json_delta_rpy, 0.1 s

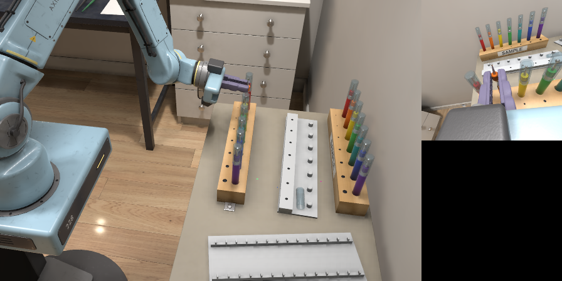R 506 315 137, 99 -4 -14, -4 -100 -1, 10. Camera 546 -500 684, -11 74 -67, 99 15 1

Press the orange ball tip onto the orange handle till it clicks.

{"arm": {"position": {"x": 0.2, "y": -1.5, "z": -0.6}, "grip": 0.00}}
